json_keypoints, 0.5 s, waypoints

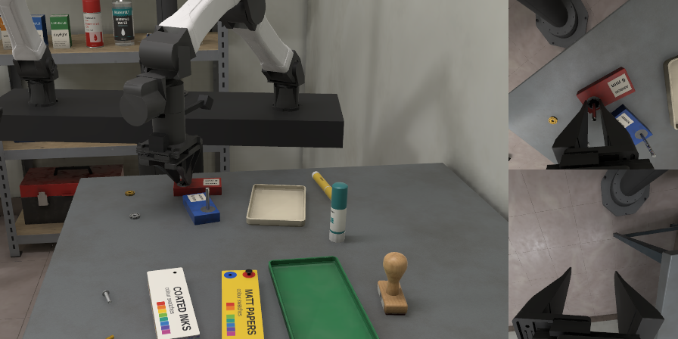R 399 -304 879, -1 1 -100, 7 100 1, 75. L 448 112 830, 0 0 -100, 31 95 0, 21. Camera 1525 306 1282, -93 -5 -37, -6 100 0
{"right": {"points": [399.9, -305.1, 999.2, 395.4, -351.2, 878.7, 402.3, -256.5, 879.6]}, "left": {"points": [448.6, 111.4, 949.9, 454.6, 131.0, 829.9, 442.0, 92.0, 829.9]}}

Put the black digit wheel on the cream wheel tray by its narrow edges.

{"right": {"points": [400.0, -305.1, 999.1, 395.5, -351.2, 878.7, 402.3, -256.5, 879.6]}, "left": {"points": [448.5, 111.7, 955.7, 453.8, 129.7, 835.8, 442.7, 95.3, 835.6]}}
